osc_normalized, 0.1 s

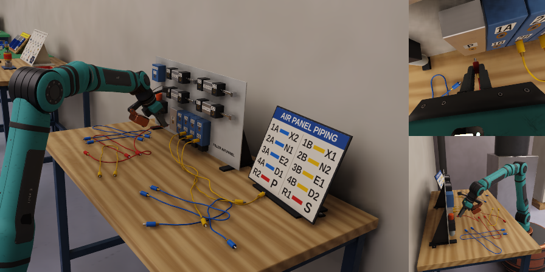R 695 562 89, 53 12 -84, 21 -98 0, 12. Base. Camera 193 -1059 617, 38 87 -32, 92 -38 5

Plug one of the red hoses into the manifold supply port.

[0.000, 0.000, 0.000, 0.000, 0.000, 0.000, 1.00, 0.000, 0.000, 0.000]
